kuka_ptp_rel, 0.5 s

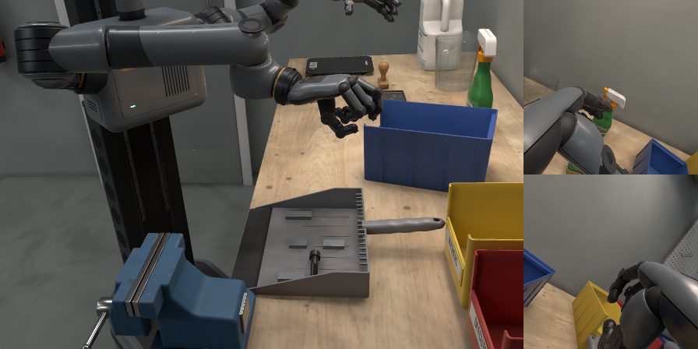R joints 103 44 -87 83 -142 33 -104, 715 91 179, 57 28 -77, 69 34 64, 12, tips 17 27 108, 26 66 109, 6 43 74, -13 40 66. L joints -46 71 81 129 -108 68 -72, 434 420 286, 83 -32 -47, -33 -94 5, 96, tips 17 13 122, 29 -106 123, 6 -107 125, -18 -107 121. Torso joints 577. Camera 1265 -525 541, -72 51 -48, 61 79 -8

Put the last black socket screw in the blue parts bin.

R: PTP_REL {A1 1.19, A2 5.77, A3 -7.75, A4 -4.56, A5 17.80, A6 -1.38, A7 -15.13}
R: GRIP(11.9)
